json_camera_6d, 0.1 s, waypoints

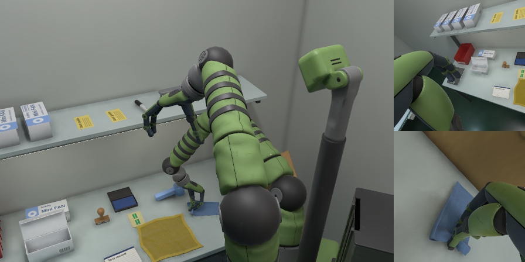R -17 353 1825, -5 93 37, 99 0 13, 0, tips 16 29 147, 16 47 141, 6 36 73. L -55 12 1063, -1 85 53, 94 19 -28, 118, tips 15 27 141, 23 -110 144, 6 -110 144. Camera 1283, 1 -85 -53
{"right": {"position": [-0.017, 0.353, 1.825], "rotation": [-0.121, -0.370, 0.921, 0.991, 0.000, 0.130], "gripper": 0.000, "thumb": [0.016, 0.029, 0.147], "index": [0.016, 0.047, 0.141], "middle": [0.006, 0.036, 0.073]}, "left": {"position": [-0.055, 0.012, 1.063], "rotation": [0.336, -0.496, 0.801, 0.942, 0.186, -0.280], "gripper": 0.118, "thumb": [0.015, 0.027, 0.141], "index": [0.023, -0.110, 0.144], "middle": [0.006, -0.110, 0.144]}}

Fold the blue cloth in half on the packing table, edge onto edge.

{"right": {"position": [-0.016, 0.354, 1.825], "rotation": [-0.121, -0.370, 0.921, 0.992, -0.001, 0.129], "gripper": 0.001, "thumb": [0.015, 0.037, 0.147], "index": [0.016, 0.043, 0.141], "middle": [0.007, 0.037, 0.067]}, "left": {"position": [-0.055, 0.012, 1.063], "rotation": [0.336, -0.496, 0.800, 0.942, 0.187, -0.280], "gripper": 0.118, "thumb": [0.015, 0.027, 0.141], "index": [0.023, -0.110, 0.144], "middle": [0.006, -0.110, 0.144]}}
